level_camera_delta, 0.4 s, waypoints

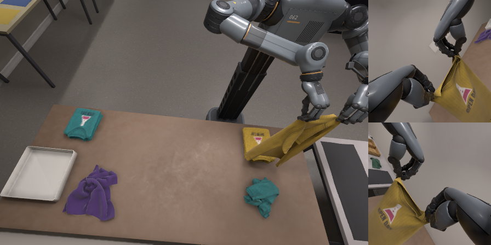R 509 532 355, -1 98 -22, 35 -20 -91, 0, tips 16 47 120, 24 53 123, 6 58 125, -13 51 121. L 658 532 350, -4 98 -21, 48 20 85, 0, tips 16 -44 122, 24 -57 125, 6 -56 125, -13 -49 121. Base. Camera 1085, 6 87 49, 100 -7 0

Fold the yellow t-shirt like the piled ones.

R501514498502500500500t504517492i499488495m500490496r500500500 L502514498502500500500t504478489i498518492m500509496r500500500 B500500500
